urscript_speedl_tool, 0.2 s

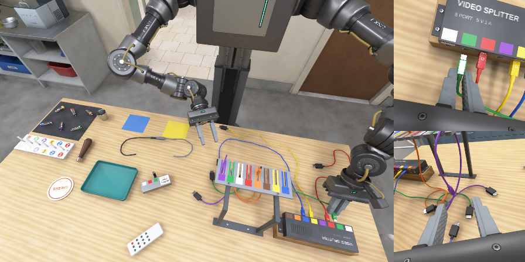R 47 560 375, 25 37 -89, -96 0 -27, 39. L 454 638 149, -9 90 -43, -98 0 21, 10. Base. Camera 693, 0 80 60, 100 0 0

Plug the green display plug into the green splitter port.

speedl(in_tool([0.000, 0.000, 0.000, 0.00, 0.00, 0.00]), a=5) # right
rq_move(166) # right
speedl(in_tool([0.000, 0.000, 0.000, 0.00, 0.00, 0.00]), a=5) # left
rq_move(254) # left
set_base([0.000, 0.000, 0.00])
